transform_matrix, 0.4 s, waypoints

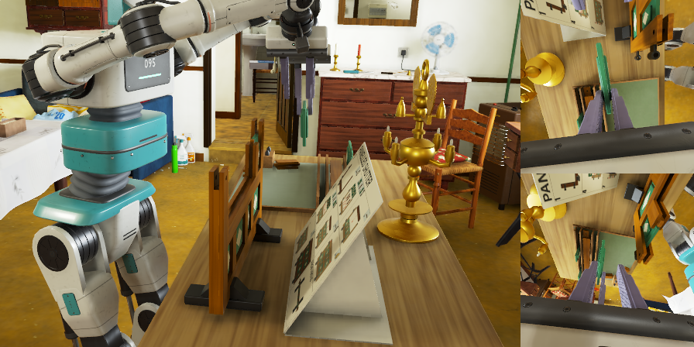R 524 36 361, -12 53 -84, -96 -29 -4, 38. L 503 171 295, 6 -6 -100, -96 -29 -4, 17. Base. Camera 914 -1184 546, -35 89 -29, 93 37 3
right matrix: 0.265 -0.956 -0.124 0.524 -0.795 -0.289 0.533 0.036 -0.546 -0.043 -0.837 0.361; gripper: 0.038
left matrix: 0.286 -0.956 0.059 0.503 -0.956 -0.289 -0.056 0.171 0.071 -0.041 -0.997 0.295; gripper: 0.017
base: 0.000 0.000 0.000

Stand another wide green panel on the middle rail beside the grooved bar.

right matrix: 0.266 -0.956 -0.124 0.524 -0.795 -0.290 0.532 0.036 -0.545 -0.043 -0.838 0.361
left matrix: 0.286 -0.956 0.065 0.504 -0.955 -0.290 -0.063 0.121 0.079 -0.044 -0.996 0.307; gripper: 0.000
